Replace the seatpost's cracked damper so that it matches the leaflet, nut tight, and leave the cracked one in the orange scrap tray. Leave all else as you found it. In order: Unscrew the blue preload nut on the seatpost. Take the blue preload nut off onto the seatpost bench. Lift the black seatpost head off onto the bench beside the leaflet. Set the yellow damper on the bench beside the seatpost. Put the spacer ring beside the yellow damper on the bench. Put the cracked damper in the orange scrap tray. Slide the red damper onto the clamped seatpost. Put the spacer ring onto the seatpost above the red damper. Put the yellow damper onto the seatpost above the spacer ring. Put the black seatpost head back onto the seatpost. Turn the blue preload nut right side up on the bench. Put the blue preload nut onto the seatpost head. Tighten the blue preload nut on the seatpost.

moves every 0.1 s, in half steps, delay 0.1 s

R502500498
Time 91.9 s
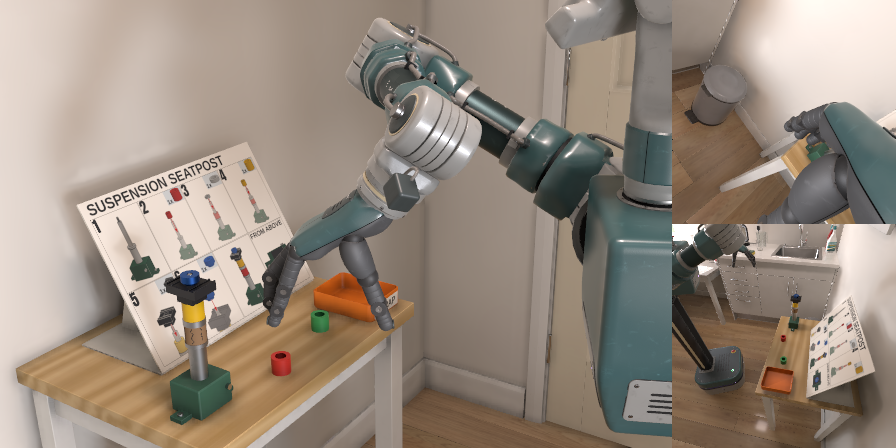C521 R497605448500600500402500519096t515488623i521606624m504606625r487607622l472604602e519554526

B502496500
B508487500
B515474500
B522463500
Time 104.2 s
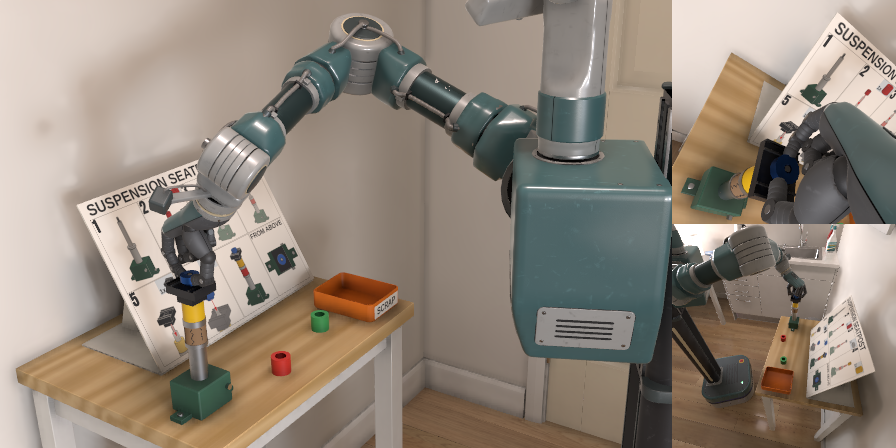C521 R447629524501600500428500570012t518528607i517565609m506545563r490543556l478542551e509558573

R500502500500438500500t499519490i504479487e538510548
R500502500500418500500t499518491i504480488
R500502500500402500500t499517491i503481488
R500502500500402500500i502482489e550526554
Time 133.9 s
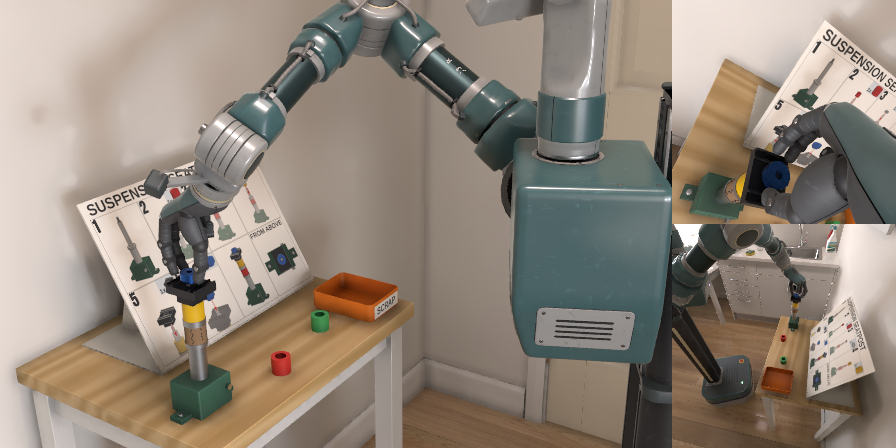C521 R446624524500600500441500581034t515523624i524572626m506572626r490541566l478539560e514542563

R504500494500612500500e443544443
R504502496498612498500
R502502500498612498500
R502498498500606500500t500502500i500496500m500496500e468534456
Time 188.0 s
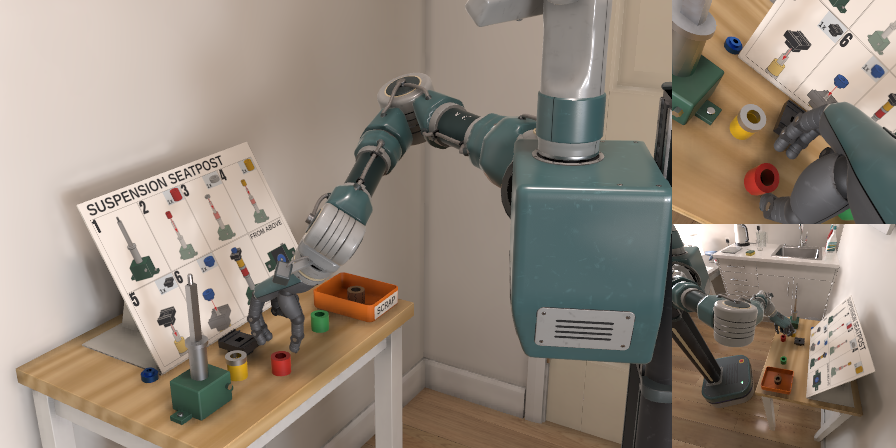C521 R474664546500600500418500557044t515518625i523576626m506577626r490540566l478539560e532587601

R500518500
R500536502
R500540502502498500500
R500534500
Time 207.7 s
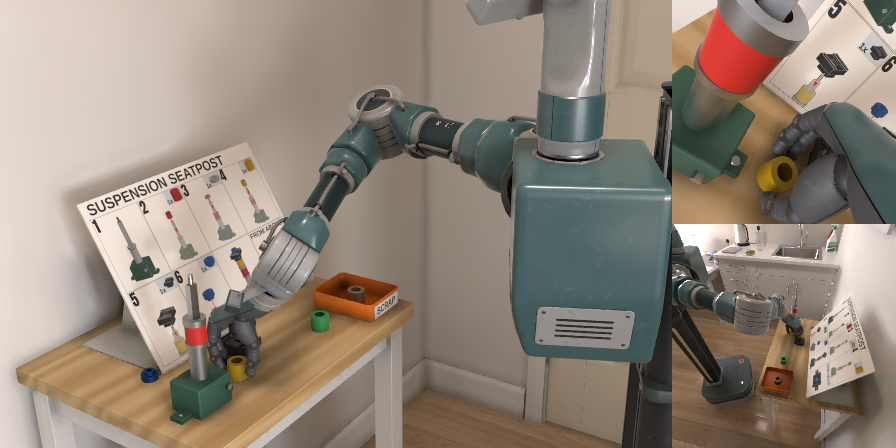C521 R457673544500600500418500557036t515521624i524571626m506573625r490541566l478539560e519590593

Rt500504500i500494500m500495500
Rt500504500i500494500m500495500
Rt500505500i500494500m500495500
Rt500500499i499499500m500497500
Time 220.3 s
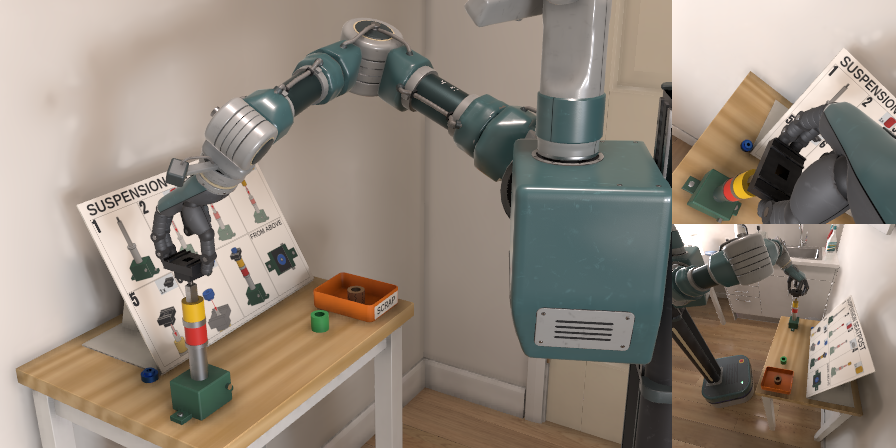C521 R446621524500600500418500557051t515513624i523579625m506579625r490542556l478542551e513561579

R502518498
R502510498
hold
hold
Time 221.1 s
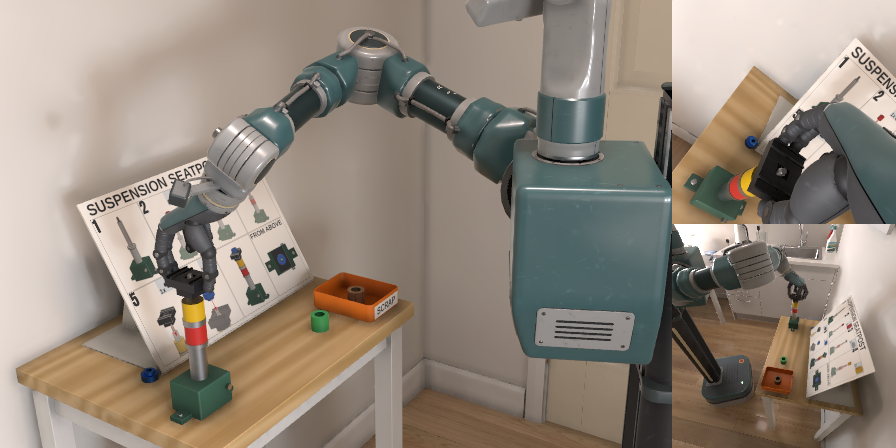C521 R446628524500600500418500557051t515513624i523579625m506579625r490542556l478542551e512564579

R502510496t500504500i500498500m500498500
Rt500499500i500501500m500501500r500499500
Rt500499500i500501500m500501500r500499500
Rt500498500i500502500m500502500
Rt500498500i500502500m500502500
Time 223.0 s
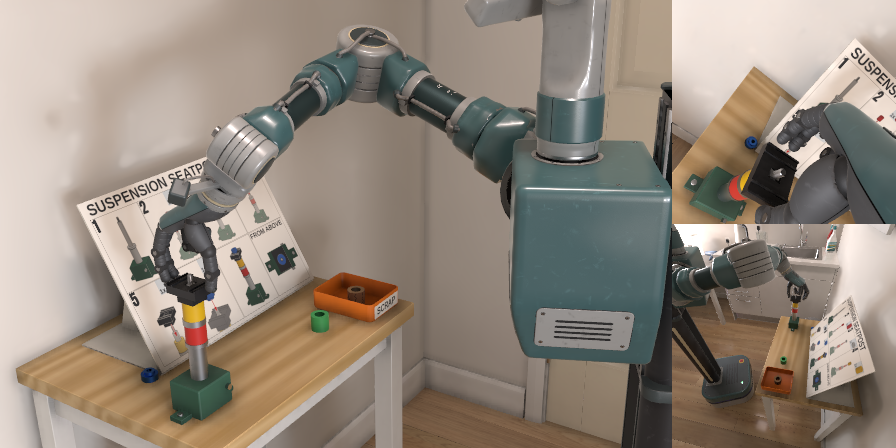C521 R446625524500600500418500557064t515507624i524586626m506587626r490540566l479539560e512562579

R502470498
hold
hold
hold
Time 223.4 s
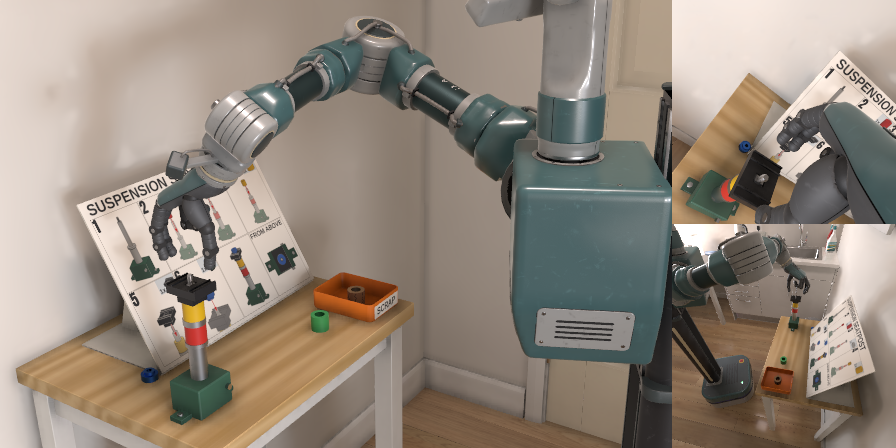C521 R446618524500600500418500557064t515507624i524586626m506587626r490540566l479539560e513560579

hold
Ri500502500m500499499
Rt500496501i498506501m499488496
Rt500489500i495513500m499466479
Rt500484499i493516498m500461462
Rt501486498i494512497m501474460
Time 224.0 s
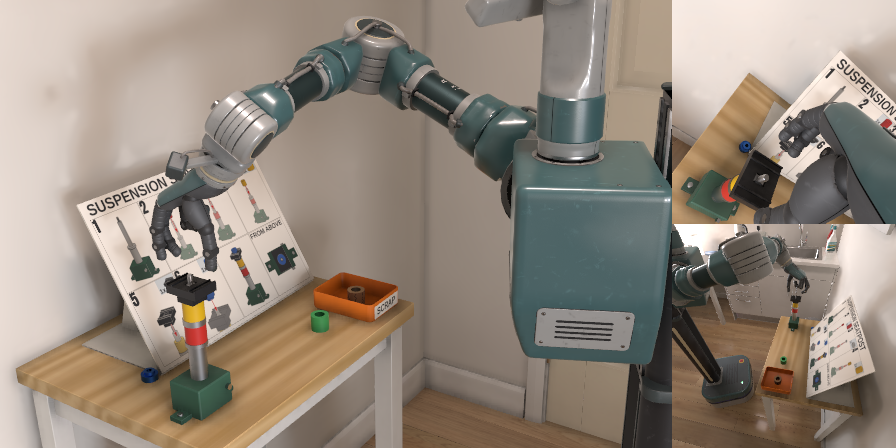C521 R446618524500600500418500557064t515502625i521593626m505570619r490540566l479539560e513560579

Rm501490475
R500498498t500497499
Rm500499494
Rm500500495
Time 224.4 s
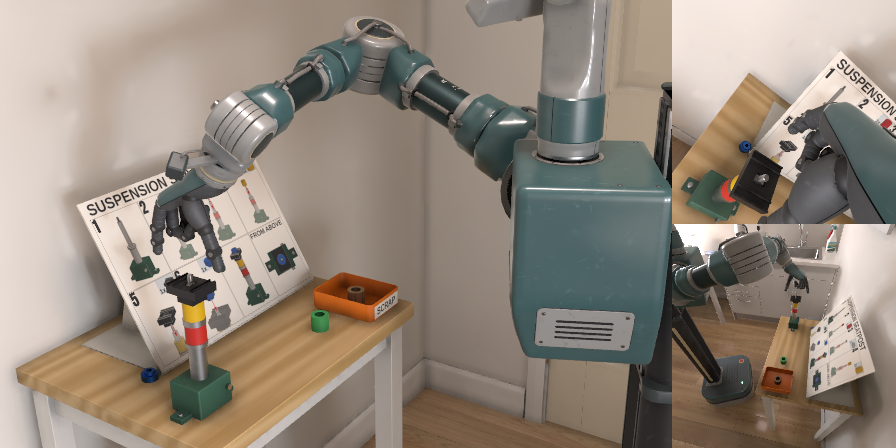C521 R446618524500600500418500557071t515489623i515605623m506543579r490540566l479539560e513560579

R500500500502496500500t500508501i500489502m500501497
R489506512508484500500t500514501i500484502
R479510523512472503500t500516501i500483501
R475512529514468503500t500513500i500488500
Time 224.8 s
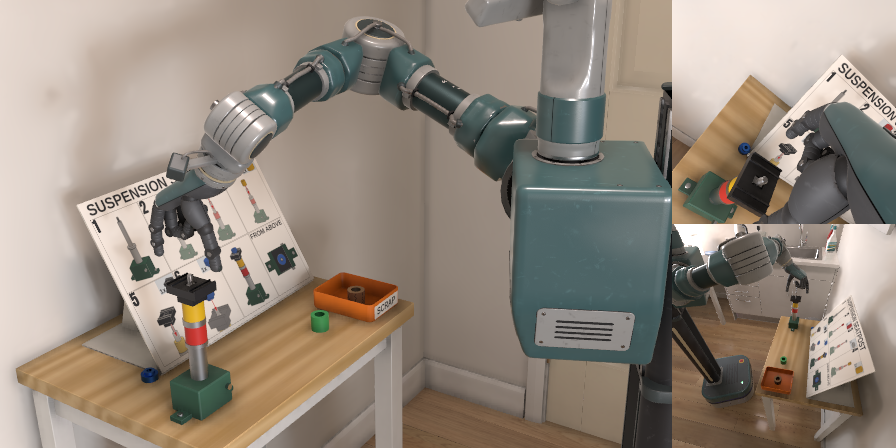C521 R445619525500600502415499553058t515496624i515595625m506544574r490540566l479539560e514560579

R477512529516466503500t500506500i500494500e513508519
R477512527516466501500t500503500
R477512525514468503500t500507500i500494500m500500499r500500499l500500499
R477514527514468503500t500503500i500499500m500499500r499500500l501500500
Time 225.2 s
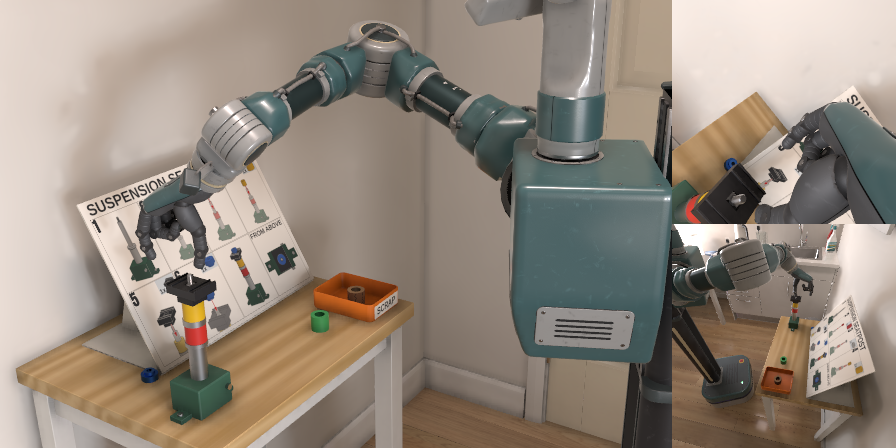C521 R439621532497599513405493530041t515508624i516584625m506544575r490540566l479539560e516562583

R479512527514466503500m500499500l500500501
R477510527514466503500l500500501
R477512527514468503500
R477514527514468501500m500501500r501500500
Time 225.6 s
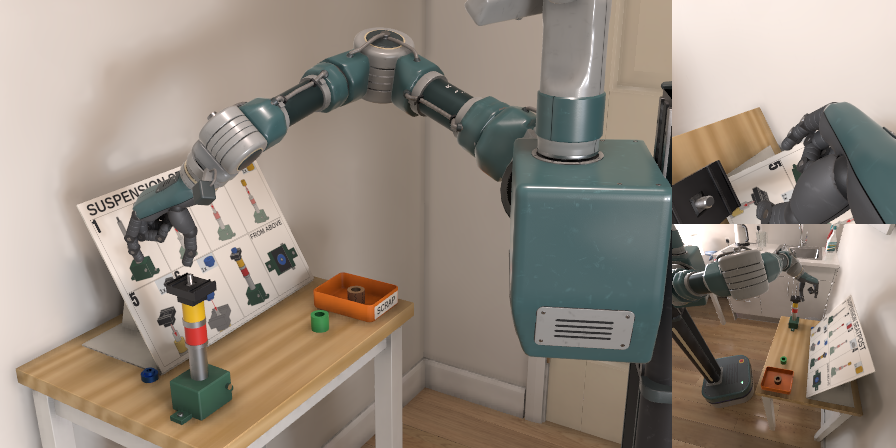C521 R434624539491597521401490505037t515511624i515582625m506543574r489540566l479539560e519566588

R479514527514468501500e511510513
R477512527514468503500e513506513
R479512527516466503500
R479514527516466503500
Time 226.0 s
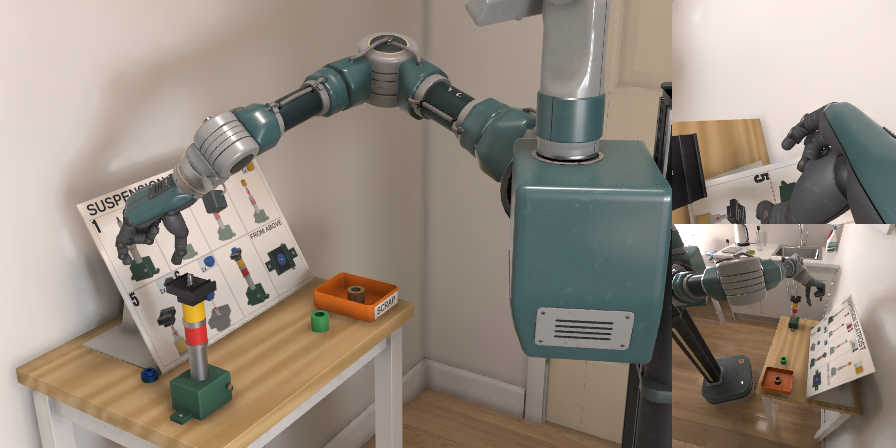C521 R428627545484595528403490480038t515511624i515583625m506544574r490540566l479539560e521568590

R481518527514468503500
R483522525514468503500
R485530521514470501500
R489542518510476500500
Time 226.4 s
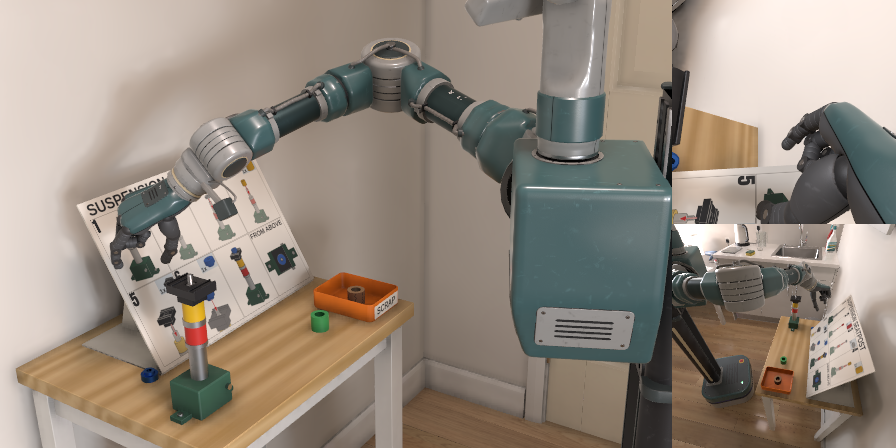C521 R423631551475591533411491456038t515511624i515583625m506544574r490540566l479539560e523571592

R493554514506484500500
R504568504e496528504
R514578493
R523584483500498502500
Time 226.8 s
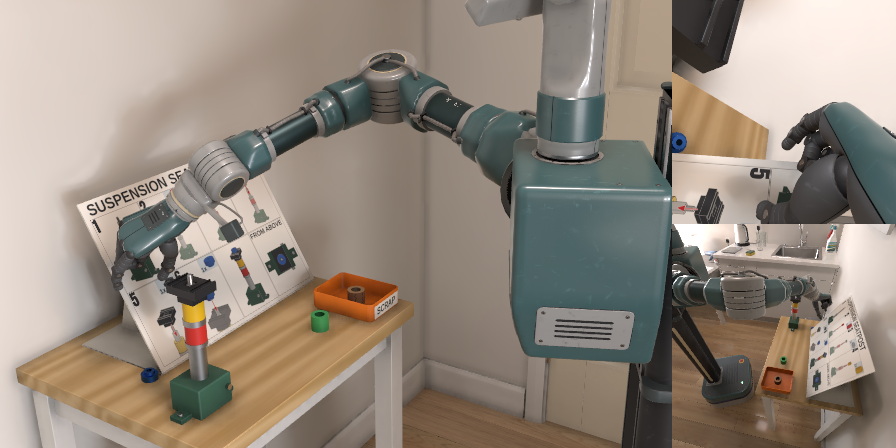C521 R421643555471589535417494445038t515511624i515583625m506544574r490540566l479539560e522576593

R525582483
R525574483500500500500
R523564483
R521554485e494534498
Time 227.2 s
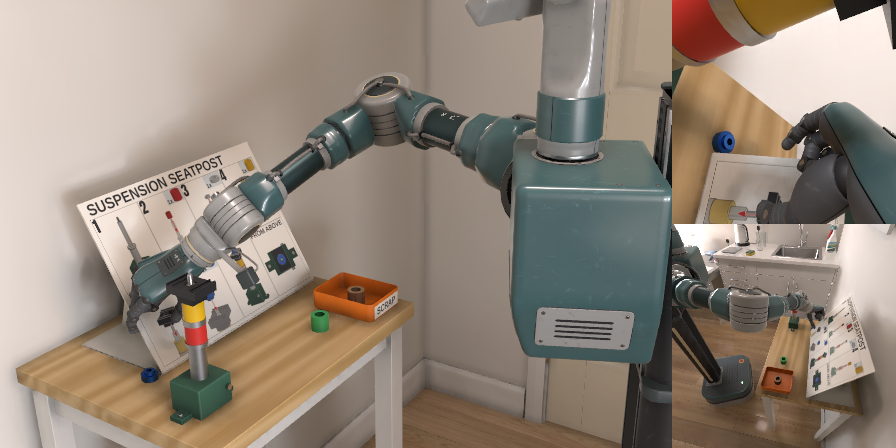C521 R425660552470589534417493444038t515511624i515583625m506544574r490540566l479539560e521586594

R517540489e496520498
R508518492e496514498
R504504496e500506500
hold
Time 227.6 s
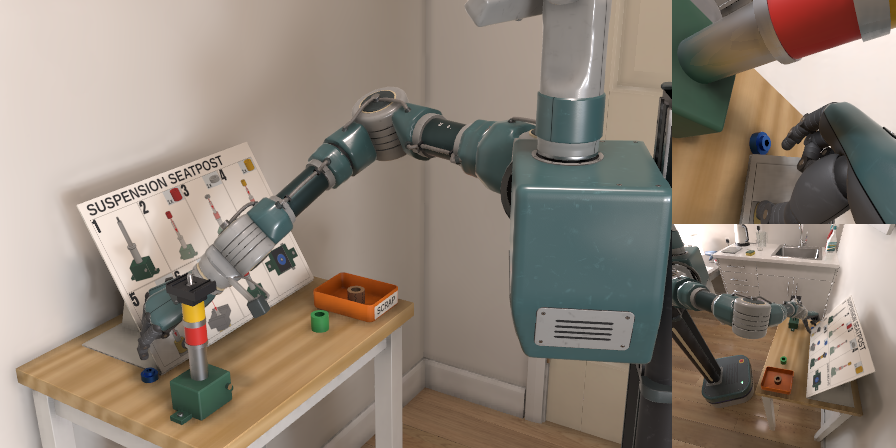C521 R428669550470589534417494445038t515511624i515583625m506544574r490540566l479539560e521592594

hold
R506508492
R513516489
R510514490
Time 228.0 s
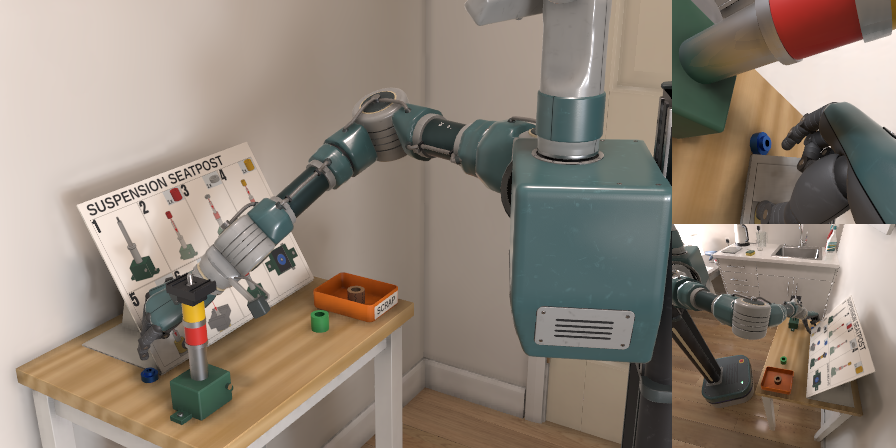C521 R429669549470589534417493445038t515511624i515583625m506544574r490540566l479539560e521592594

hold
hold
hold
R502504498
R502506498
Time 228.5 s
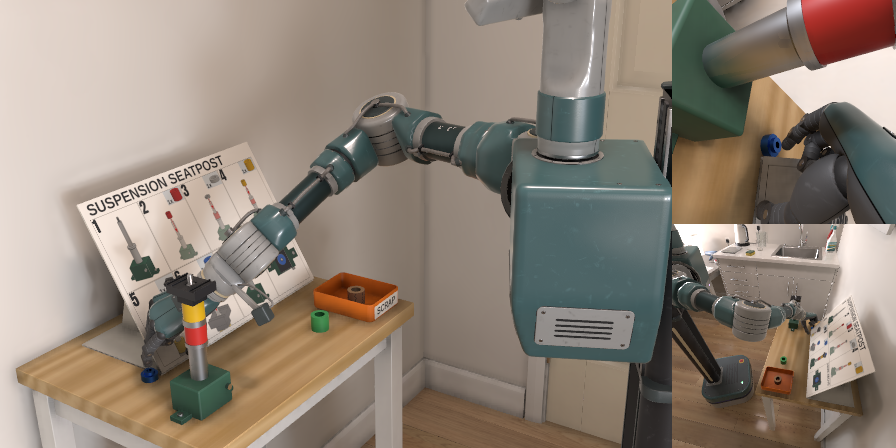C521 R430671548470589534417493445038t515511624i515583625m506544574r490540566l479539560e521594594

R502508498
R500506498
R500506498
R502504498
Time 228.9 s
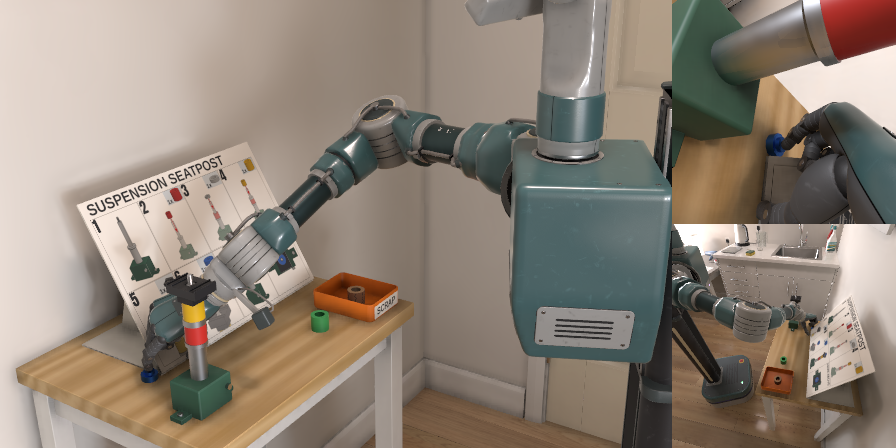C521 R430673549470589534417493445038t515511624i515583625m506544574r490540566l479539560e521595594

R502504498
R502506498i500501500
R502498498
hold
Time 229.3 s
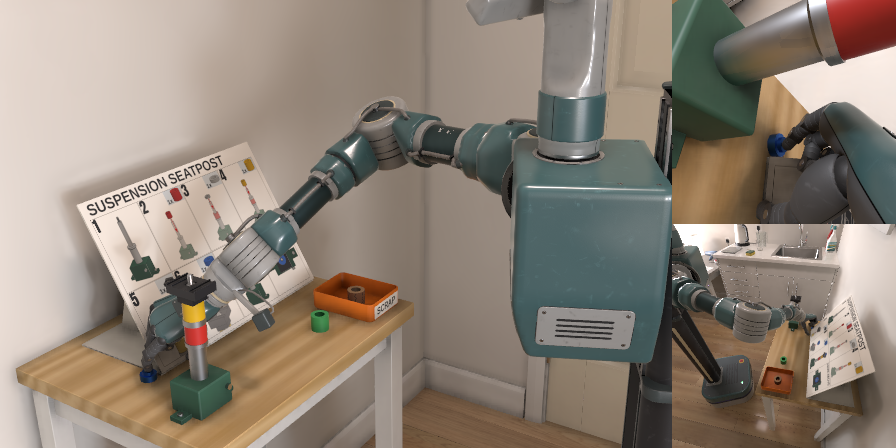C521 R430673548469589534417493444038t515511624i515583625m506544574r490540566l479539560e521595594

hold
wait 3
R502502498i500499500
R504502496
R512502491
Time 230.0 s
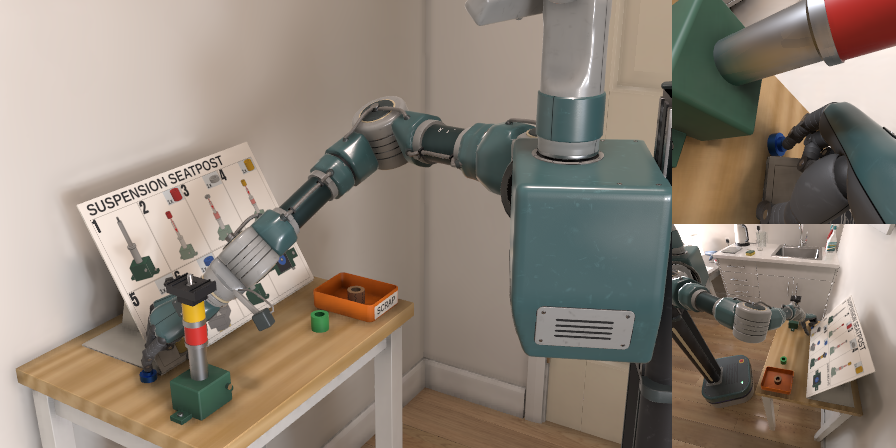C521 R430673548470589534417493445038t515511624i515584625m506544574r490540566l479539560e521595594

R523502485
R529502483i501499501
R531500481
R531500479
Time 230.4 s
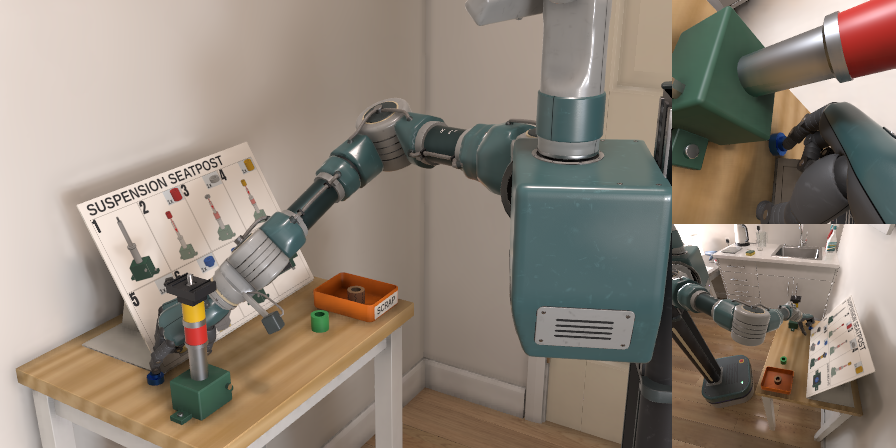C521 R434673546470589534417493445039t515511624i514584626m506544574r490540566l479539560e523596595

R529502481
R519502489
hold
Ri501498500
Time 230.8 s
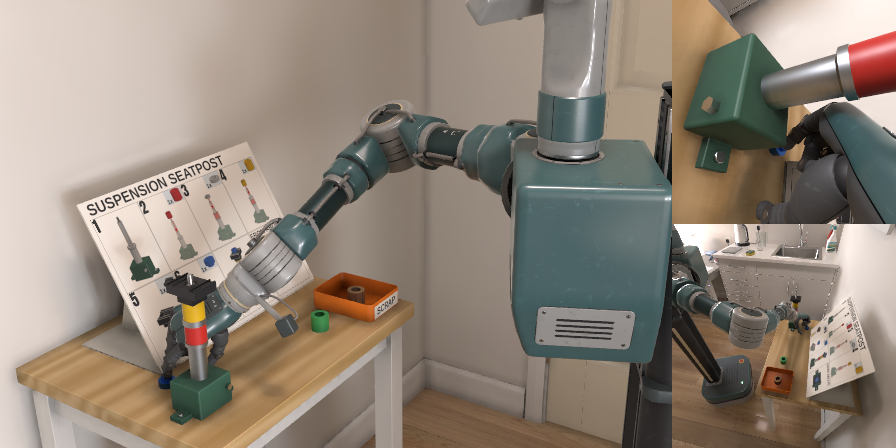C521 R439673543469589534417493445038t515511624i515584626m506544574r490540566l479539560e524597596

hold
R504502500
R511502513
R521502525i501498499
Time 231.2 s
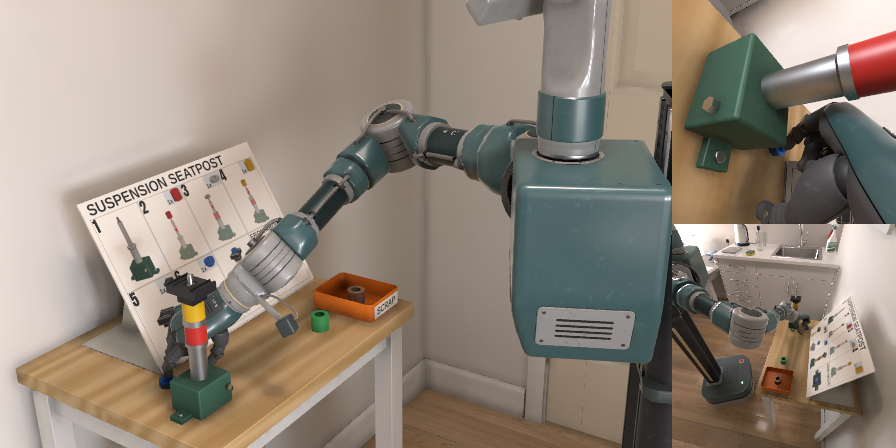C521 R439673544469589534417493445038t515511624i515584626m506544574r490540566l479539560e524597597

R526502533
R526502535
R526502533e531490517
R529502531
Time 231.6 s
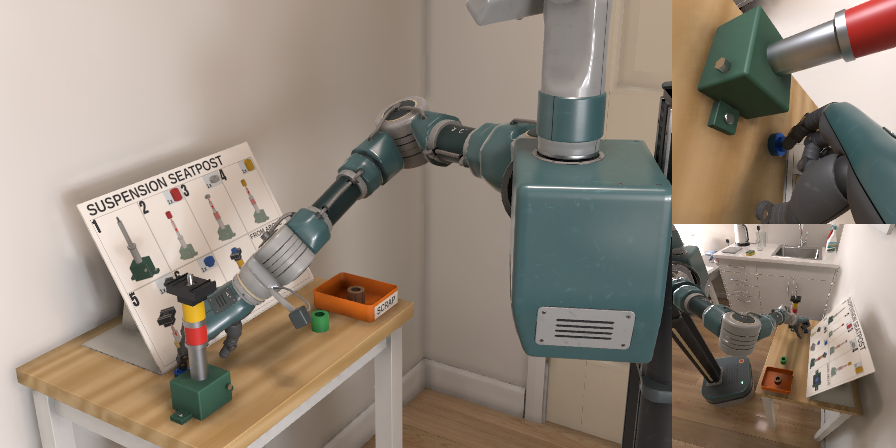C521 R444673551469589534417493445038t515511624i515583625m506544574r490540566l479539560e531597601

R531502529i501498501
R531502529
R533502528
R535502526
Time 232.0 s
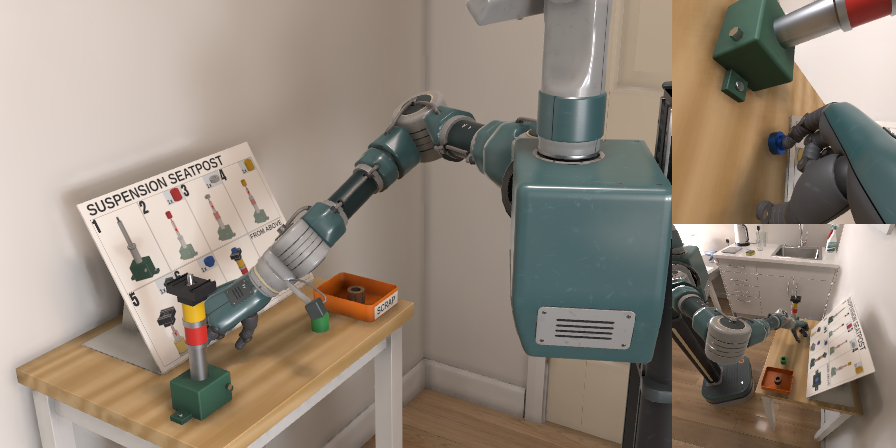C521 R450673557469589534417493444039t515511624i515585625m506544574r490540566l479539560e539596604

R535502526i500497500
R535502526
R535502526i500496500
R533502522
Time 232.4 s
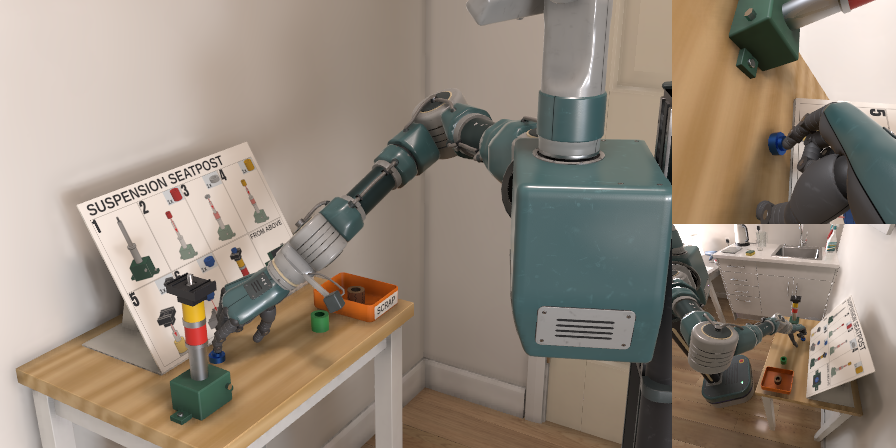C521 R457673563469589534417493444038t515510624i515584625m506544574r490540566l479539560e547595607

R521502513
hold
Ri501498500
hold
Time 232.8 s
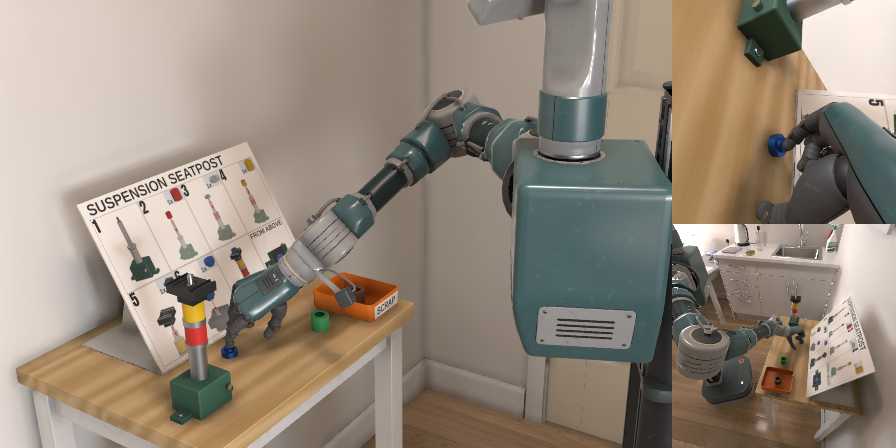C521 R460673566469589535417493445037t515510624i515582625m506544574r490540566l479539560e553595609

Rt500501500i501498500
R500494496504500498500t500505500i501499500
R496484494506500500500i501500500
R490484490514502505500t500504500
R487492485524504509500t500501500i500497500
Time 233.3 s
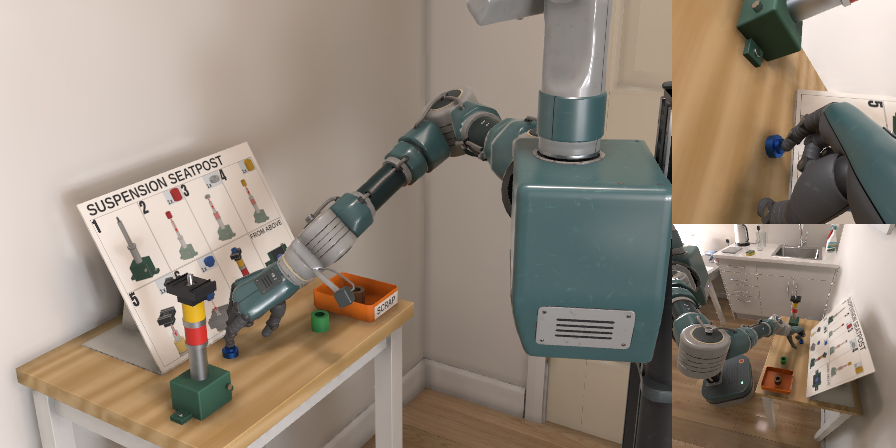C521 R460672565470588536417494444033t515514624i516581625m506544574r490540566l479539560e552595609

R483502481530506509500t500505500i500492500m500500498r500500499l500500498e449508486
R481506479530506511500t500502500i500497500m500499500r499500500l500500499
R477510477530506511500t500503500i500498500
R477514477528506511500t500499500m500500501l500500501
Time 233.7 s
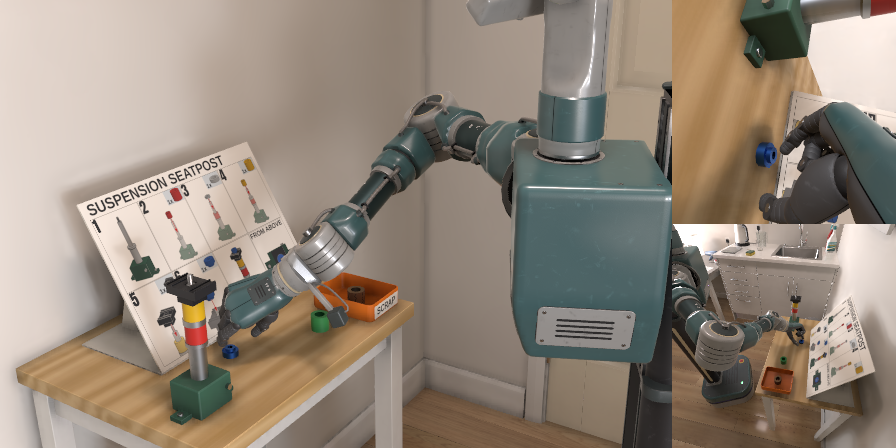C521 R456671563465577553415499447027t515518624i516576625m506544573r490540566l478539559e542597606

R483510483520504509500
R494504492510502506500
hold
R502498498500500500500r501500500
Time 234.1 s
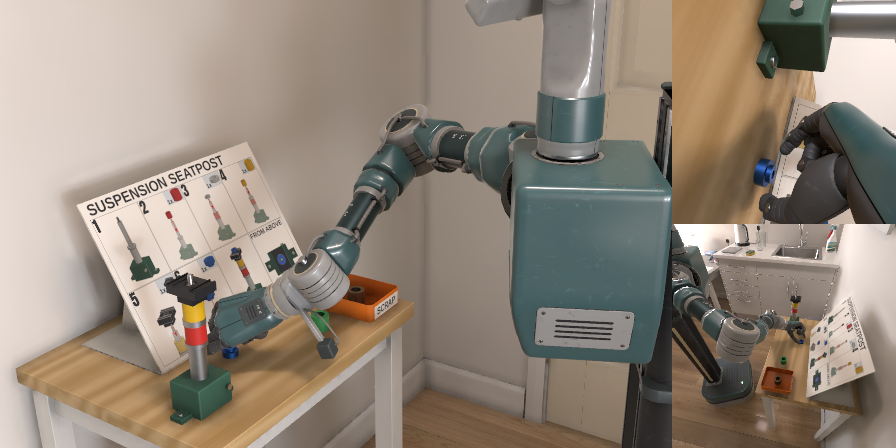C521 R452673560463567565414500450028t515517624i516576625m506544574r490540566l478539560e533601601

hold
hold
Rt500501500
R502502498500502500500
R504508500t500506499i500495499m500500499r500500499l501500499
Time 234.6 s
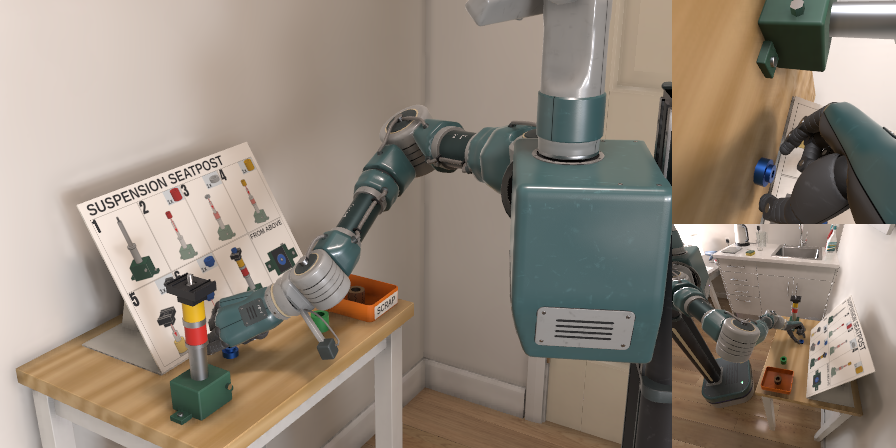C521 R452673560463567565413500450028t515517624i516576625m506544574r490540566l478539560e533601601

R504510498500502500500t500503500i500497500m501500500r499500500l501500500
R504508498500502500500t500503500i500498500m501500500
R502508498t499499501i499502501m500500501
R500508498t500501500i500499500m499500500
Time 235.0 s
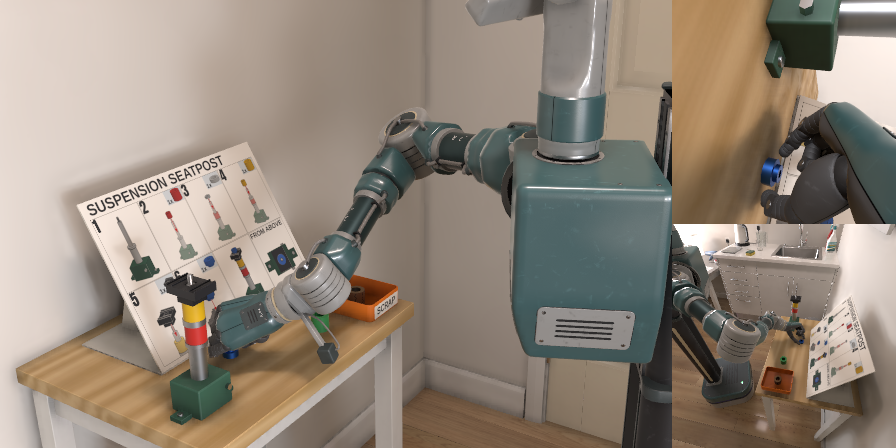C521 R453675560464567565413500451022t515521624i516573625m507544574r490540566l479539560e533602601

R500506498t500507499i500492499m499500498r500500498l500500499
R502506498t500501500i500499500m500500499r501500500
R502498498m500500501l500500501
Rt500496501r500500501l500500501
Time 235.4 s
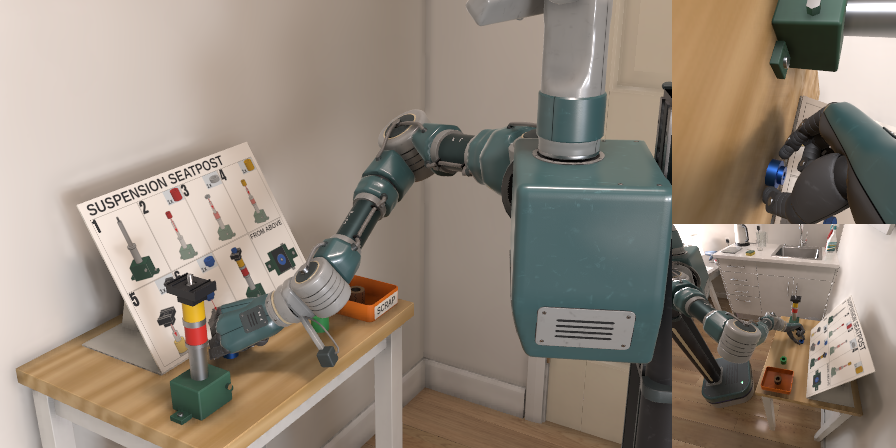C521 R452676560464567565413500451018t515524624i515571625m506543573r490540565l479539559e533603601

hold
Rt500499500
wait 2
Rt500506500i500495500
R502498498
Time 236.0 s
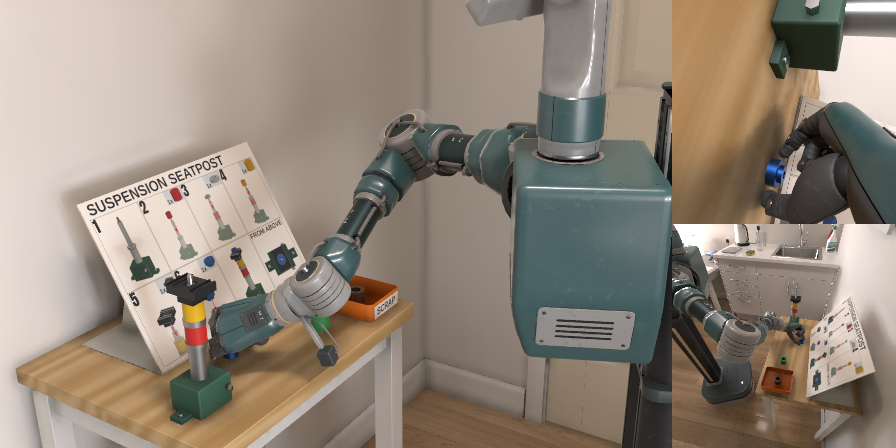C521 R452676560464567565413500451022t515521625i515572625m506543574r490540566l478539560e533603601

Rt500506500i500495500
Rt500505500i500495500
Rt500505500i500495500
Rt500502499i500498499
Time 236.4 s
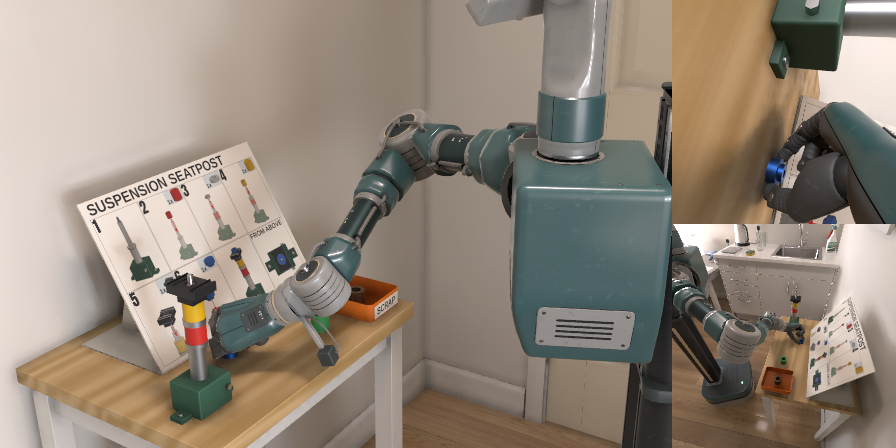C521 R453676560464567565413500451013t515528625i515567626m506543574r490540566l478539560e533603601

Rt501506498i501494498m500500499r500500499l500500499
R502496498t501511497i501489497m500500497r500500497l501500497
R502490498498502500500t502513497i502487497
R506480496488502493500t501512497m500500497r500500497l501501497
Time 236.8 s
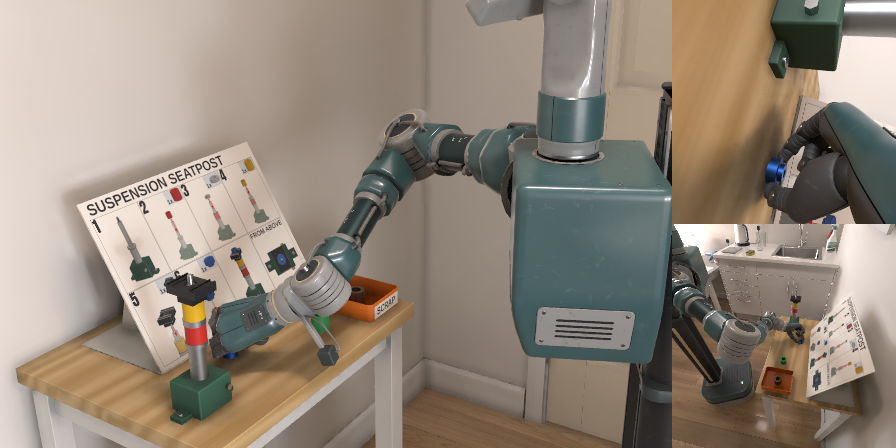C521 R453676560464567565413500452011t515529624i515566625m506544573r490540564l479539558e533603601

R510472494477500487500t501513497m500500497r500500497l501500497
R514472493471500485500m500500497r500500497l500500498
R516478493469500485500m500500497r500500497l500500498
R512484495469500483500
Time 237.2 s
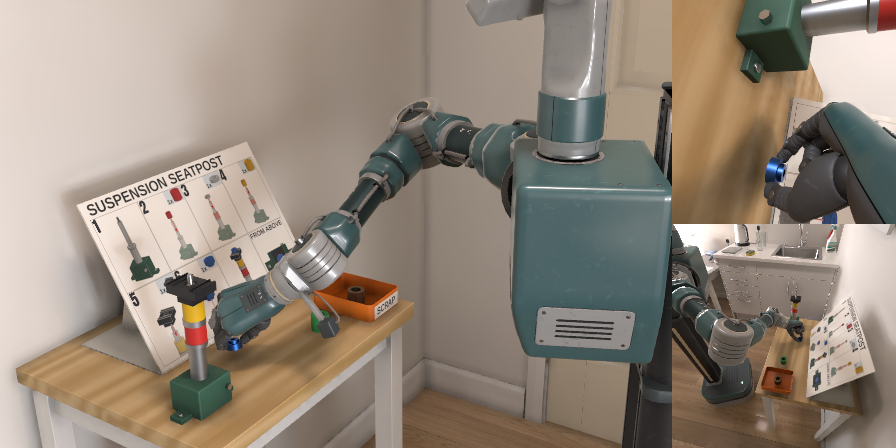C521 R455671559471580553412500452011t515529624i516566625m506544569r490540561l479540555e537598604

R510488496469502483500m500500497r500501497l500501498
R510492496469502483500
R510494496469500485500m500500497l500501498
R510494498469500485500
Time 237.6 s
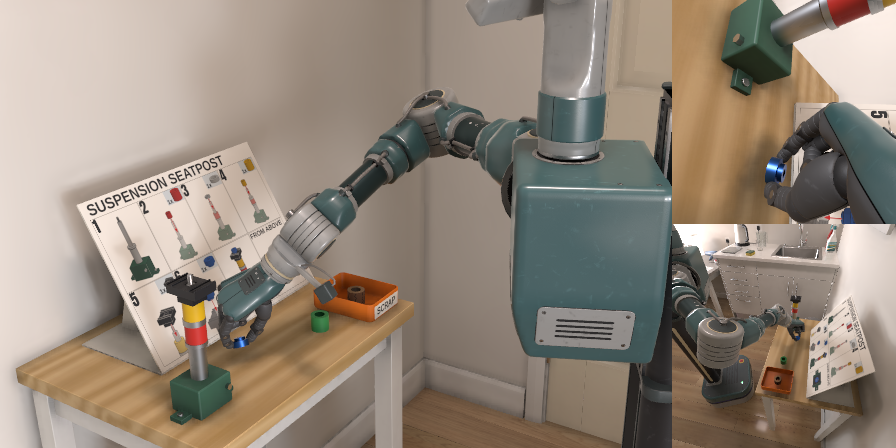C521 R458669558483593533412501452011t515529624i516566625m506544566r490541558l478541553e543594606

R512496499469500483500m500501498r500501499l500501499
R510496498469502483500
R510498496469502483500
R512498497469500483500r499501499
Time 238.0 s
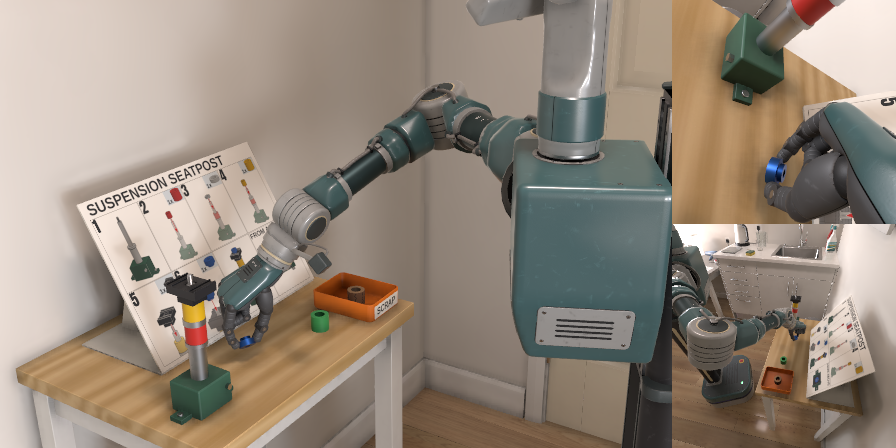C521 R460669557495599510412500452011t515529624i516566625m506545563r490542557l478542551e547592607

R512498499469500483500
R510498498469502485500
R510498496469502485500e502506502
R512500495469500483500
